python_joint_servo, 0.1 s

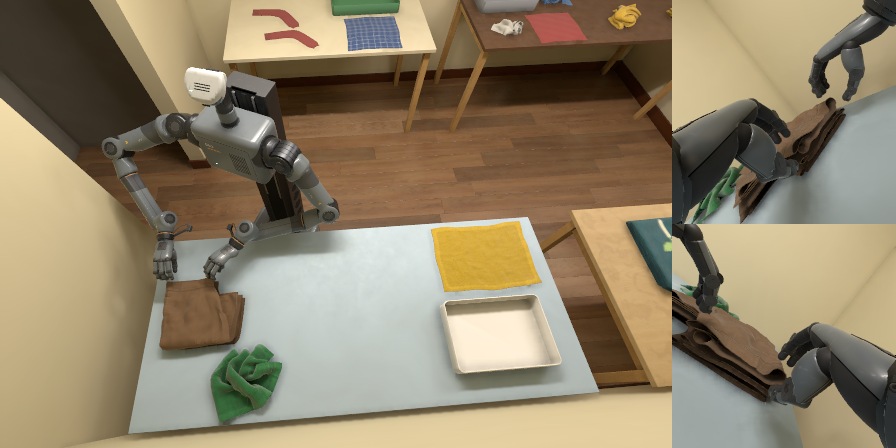R joints 46 69 -87 105 -63 -34 139, 567 -103 72, 58 30 -76, 67 35 65, 41, tips 17 18 123, 26 76 124, 6 76 125, -15 76 121. L joints 2 42 -54 116 -55 -41 88, 496 52 66, 63 -17 -76, -73 22 -65, 37, tips 17 -20 124, 26 -74 125, 6 -74 125, -15 -73 121. Torso joints 649. Base. Camera 720 690 1329, -43 -18 -88, -37 93 0
right.servo_j([0.809, 1.197, -1.523, 1.835, -1.097, -0.601, 2.424])
right.gripper.move(0.041)
right.move_thumb(0.017, 0.018, 0.123)
right.move_index(0.026, 0.076, 0.124)
right.move_middle(0.006, 0.076, 0.125)
right.move_ring(-0.015, 0.076, 0.121)
left.servo_j([0.040, 0.736, -0.934, 2.018, -0.959, -0.721, 1.531])
left.gripper.move(0.037)
left.move_thumb(0.017, -0.020, 0.124)
left.move_index(0.026, -0.074, 0.125)
left.move_middle(0.006, -0.074, 0.125)
left.move_ring(-0.015, -0.073, 0.121)
torso.move(0.649)
base.move(0.000, 0.000, 0.000)

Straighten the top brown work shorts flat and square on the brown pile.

right.move_thumb(0.017, 0.019, 0.123)
right.move_index(0.026, 0.075, 0.124)
left.servo_j([0.037, 0.795, -0.900, 2.010, -0.975, -0.607, 1.592])
left.move_ring(-0.015, -0.074, 0.121)
